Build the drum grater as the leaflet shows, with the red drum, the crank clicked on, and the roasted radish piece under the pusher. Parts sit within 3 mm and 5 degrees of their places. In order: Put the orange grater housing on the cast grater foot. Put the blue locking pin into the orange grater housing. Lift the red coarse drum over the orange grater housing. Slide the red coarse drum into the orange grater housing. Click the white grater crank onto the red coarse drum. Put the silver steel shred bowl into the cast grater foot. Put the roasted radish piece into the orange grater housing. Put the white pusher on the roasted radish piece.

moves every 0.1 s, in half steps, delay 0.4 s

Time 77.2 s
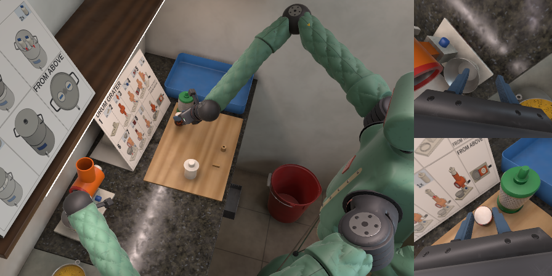C549 R502824562448571548567500574041e613722608 L439825425499597524532523408060e522771313

R447436426498488499500 L602494550512472479500
R446436425500486500500e444474451 L600492559512472479500e505518503
R445438422499486502500e442472447 L597492564512472479500
R443440421499486502500 L592490568512472479500
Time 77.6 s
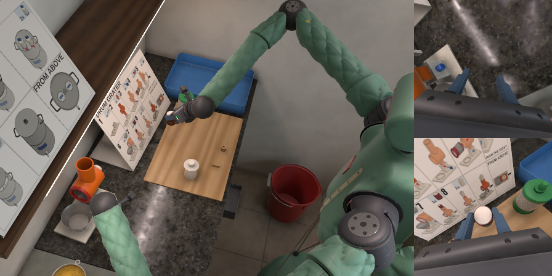C549 R492810547445572543561500579041e604714601 L461826433506594532552525418060e526774308

R443442421498486499500 L590488574513472478500
R445446422498488499500 L583486576513472478500
R443446421499486502500 L579482578512472479500
R443448418499486502500 L577478582512474479500e488530538
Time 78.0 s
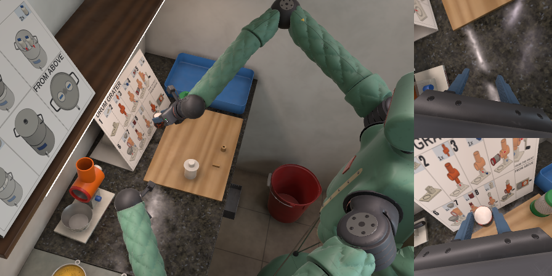C549 R481799533442572538554500584041e596708593 L478825443511591541569523431060e527776307

R443448418499486502500 L575474585515474479500
R441450417500486503500 L569470586515476479500
R441454417500486503500 L564470587512476479500
R440456416500486500500e446500427 L556472584511478481500
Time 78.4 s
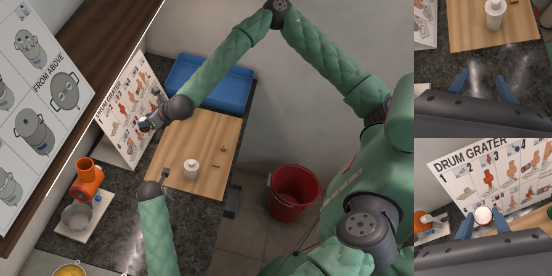C549 R469788516439572531546500589041e587703583 L496823459515584551584516449060e527782311

R440458416499484502500e447502426 L549478576512482484500
R441460414500484503500 L538492561508488489500
R442462412500486503500 L527504548505492493500
R441464414500486503500 L514510532
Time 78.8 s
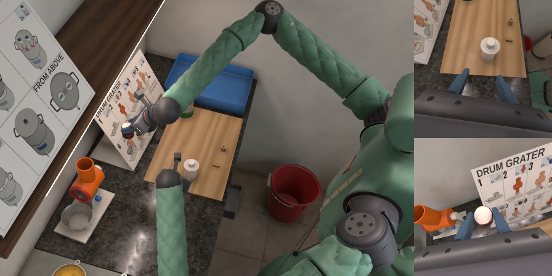C549 R456779498435572525537500593041e577701570 L510818477516577562594507467060e524788320

R441468414500484503500 L509510521
R445476422500486503500
R453484432499488504500
R471502455499492502500
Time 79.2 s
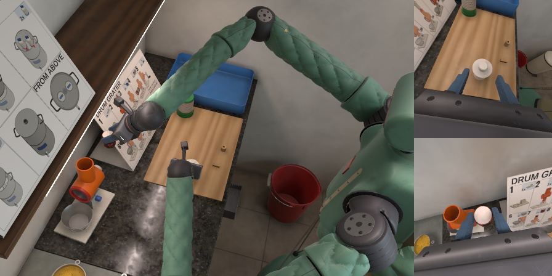C549 R443771480433572518526500596041e568699555 L517816490516571568597500477060e522794329

R486516475499496502500
R496520492499498502500 L503498502
R501516498
hold
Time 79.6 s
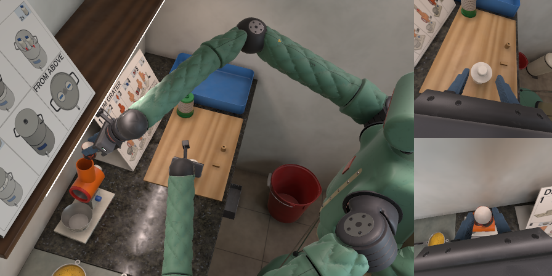C549 R430767463430571512517500599041e560701541 L518818493516571568597500477060e522796332

hold
R503496500
hold
hold
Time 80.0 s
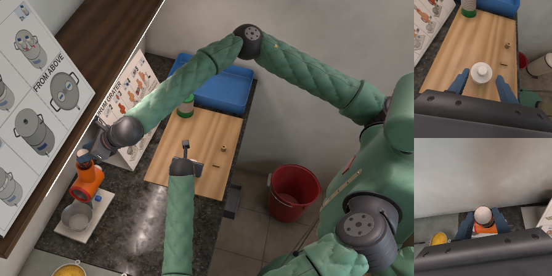C549 R428771459430571510515501599041e558704538 L518818493516571568597500477060e522796332

hold
R505496503
R505494503 L502498501
hold
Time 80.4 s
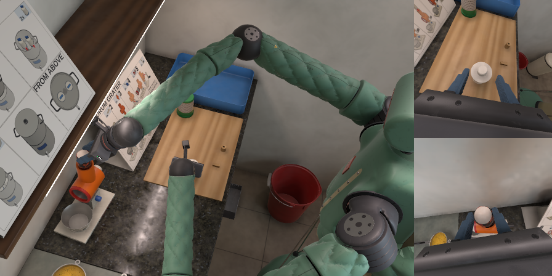C549 R428771459430570510515501599041e558705538 L518818493516571568597500477060e522796332

hold
L504498501
hold
hold
R503498502
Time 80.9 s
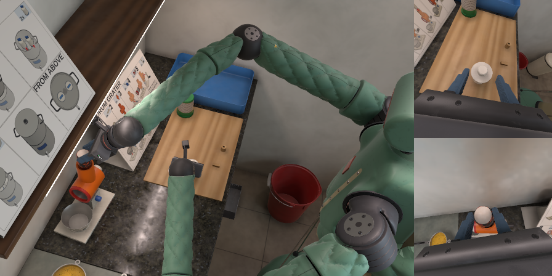C549 R428771459430570510515501599041e558705538 L518818493516571568597500477060e522796332

R502502501502500501500
R500504503
R502506501 L502498501
R503506502
R503508502
R503508502
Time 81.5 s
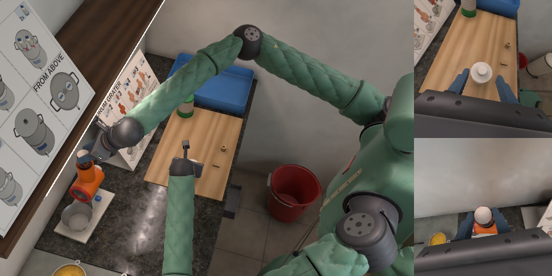C549 R428772459429570510515500599041e558705538 L518818493516571568597500477060e522796332

R504508501
R503508500
R503508500
R503506502
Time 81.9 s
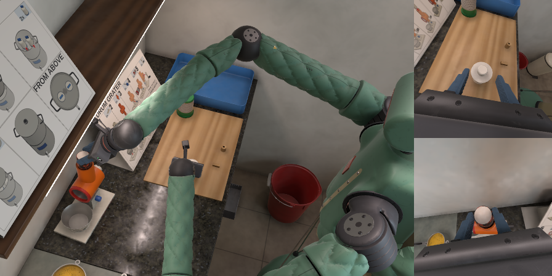C549 R428774459429570510515500599041e558706538 L518818493516571568597500477060e522796332

R503506502
R503506502
R504506501
R504506501
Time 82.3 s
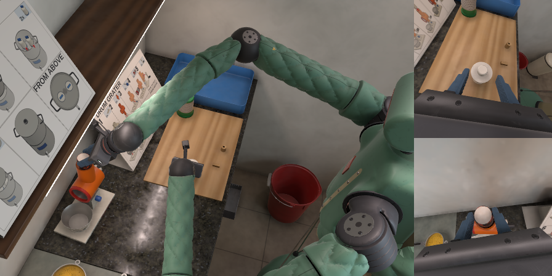C549 R428777459429570510515500599041e557708538 L518818493516571568597500477060e522796332

R503508500
R502508501
R503506502
hold
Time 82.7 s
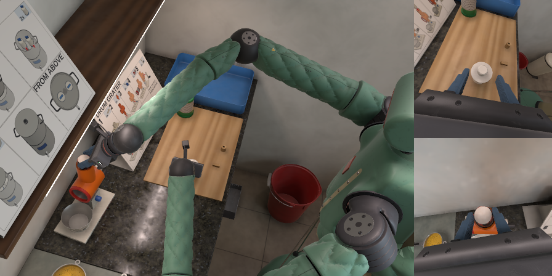C549 R428779459429570510515500599041e557708538 L518818493516571568597500477060e522796332

R504498501
hold
hold
hold
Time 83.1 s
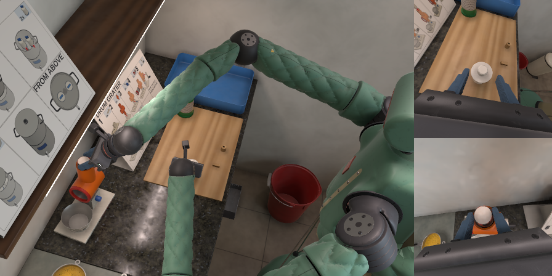C549 R427781459429570510515500599041e557710538 L518818493516571568597500477060e522796332

hold
R503498500
hold
hold
hold
R504496501500500500521
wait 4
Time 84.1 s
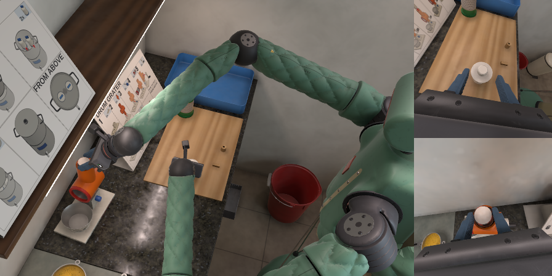C549 R427781459429570510515500599041e557710537 L518818493516571568597500477060e522796332

hold
R506492502 L503498502
R513486499 L504502505
R521476498 L505508513
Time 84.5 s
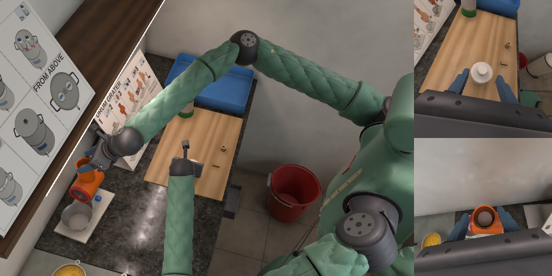C549 R428781459430570510515500599062e557710537 L518818493516571568597500477060e522796332

R531468498 L506514519502500501500
R532466496 L508516523
R528472495 L509518521
R517484497 L507514517
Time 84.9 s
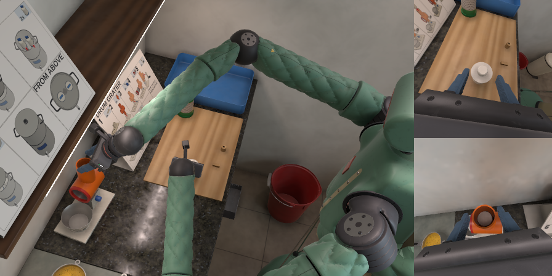C549 R428781459430570510515500599062e557709538 L518819493516571568597500477060e522796332

L505510511
L503502507
hold
hold
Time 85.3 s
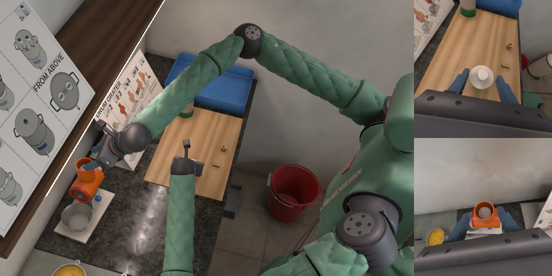C549 R434775458429570510515500599062e559705541 L519823498516571569597500477060e522799336

L504496501500500500460
L504498501500500500460
L502498501500500500460
L502498501500500500460
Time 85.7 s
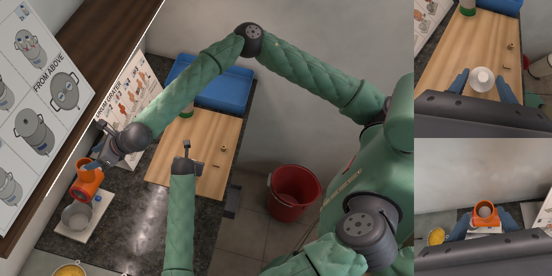C549 R434775458430570510515500599062e559704541 L519824499516571569597500477060e522800337

L502496501500500500476
hold
hold
hold
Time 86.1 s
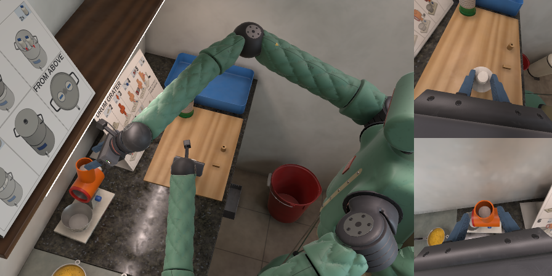C549 R434774458430570510515500599062e559704541 L519824499516570569597500477025e522800337

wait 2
R507496515
R511496533
R517494559 L503488502
R522496577e521502547 L502476501500498500500
R524496591e527502556 L496458495497496500500e488478499
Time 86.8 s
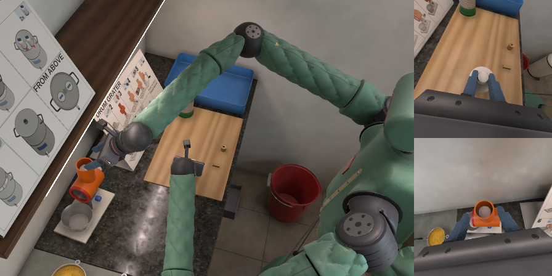C549 R434774458430570510515500599062e559704541 L519824499516570569597500477024e522800337

R523496592 L488444486497490500500e486470495
R523498595 L470432474493482500500
R525498596 L453428462491472499500
R525496593 L442424457490466500500
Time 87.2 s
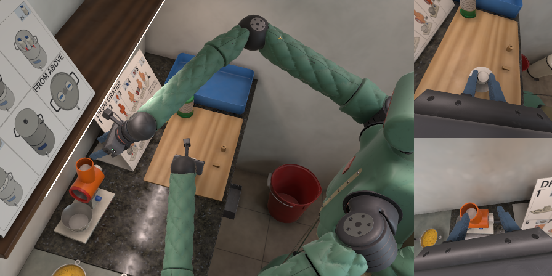C549 R437774471429570510515500599062e564703550 L519821499516570569598500478024e522800337

R525496593 L437422453492464501500
R524496588 L432422454492464501500
R521496578 L432424454493462500500
R516496560 L428422454494460501500
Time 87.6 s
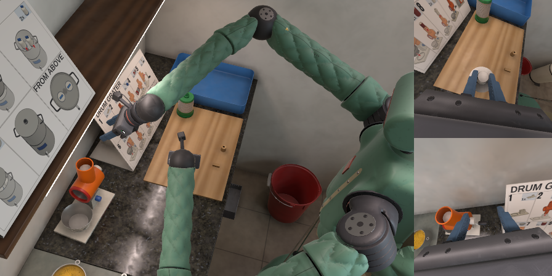C549 R442774491429570510514500599062e572702564 L511807493505574567600499494024e519792334

R511496537 L426424455496462502500
R507498515 L422428457498462503500
R504498505 L420428458498460503500e490462497
L419434462499462502500e489464502
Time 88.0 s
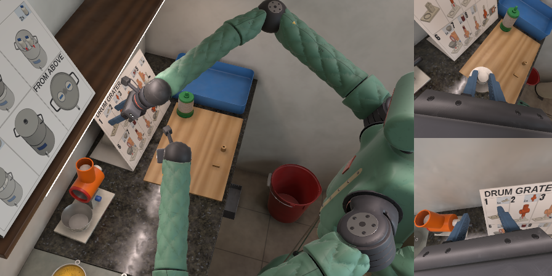C549 R446774509429570510515500599062e582703577 L496792482487578562598499521024e517782328

L418434464502462504500
L412438465503462507500
L410444468503462507500
L406450473504462505500
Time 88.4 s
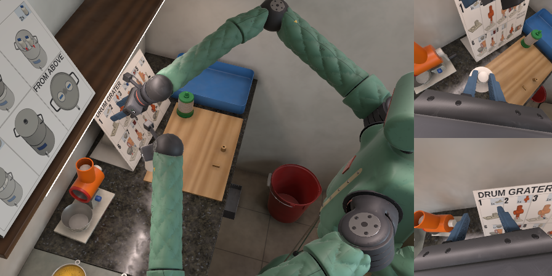C549 R446774512430570510515500599062e584703580 L479777473470578554588501548024e516773325

L404454476505462506500
L400460478507464507500
L402466482507468507500e485492531
L407478486505476506500e486494530
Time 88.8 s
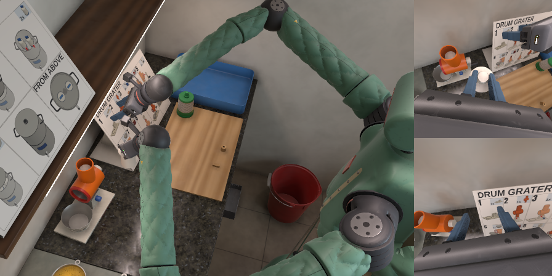C549 R446774512430570510515500599062e584703580 L460765465453576545572502570024e514767325

L420490492504484505500
L448508497502492504500
L473520500
L490524500
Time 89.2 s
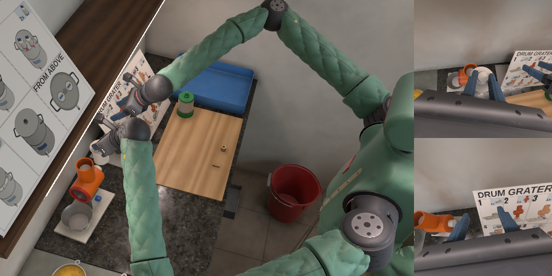C549 R446774512430570510515500599062e584703580 L436758460440572535551501586024e511763331

L500516500
L504506501
hold
hold
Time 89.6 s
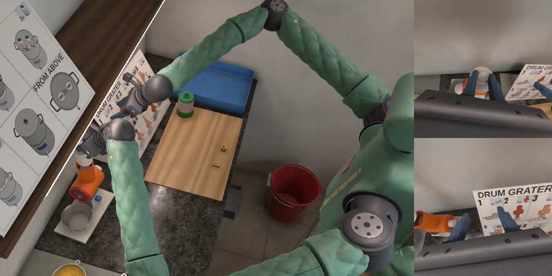C549 R446774512430570510515500599062e584703580 L428761459437571533548501588024e510764332

L503498502
hold
L502500501
L500502500
L500504500
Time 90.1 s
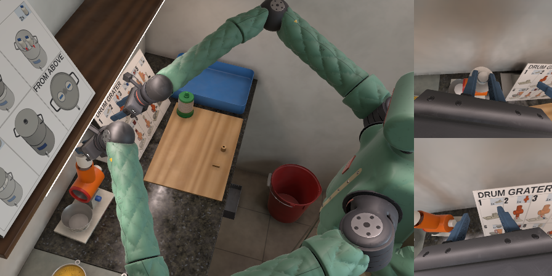C549 R446774512430570510515500599062e584703580 L428763459437570533548501588024e511765332

L502506501
L502506501
L503506502
L504506501
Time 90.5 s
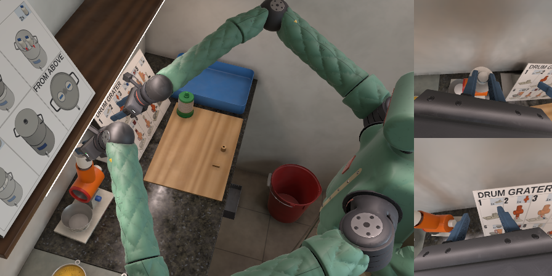C549 R446774512430570510515500599062e584703580 L428764459437570533548501588024e511766332

L504506501
L502506501
L502508501
L503508502
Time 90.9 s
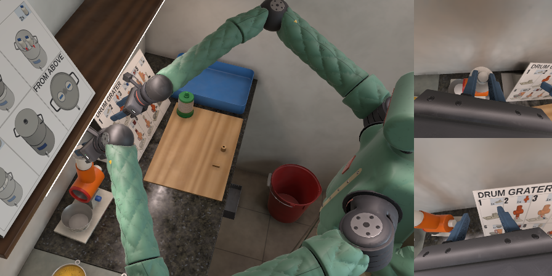C549 R446774512430570510515500599062e584703580 L427766459437570533548501588024e511767332

L504508501
L504506501
L502506501
L502506501
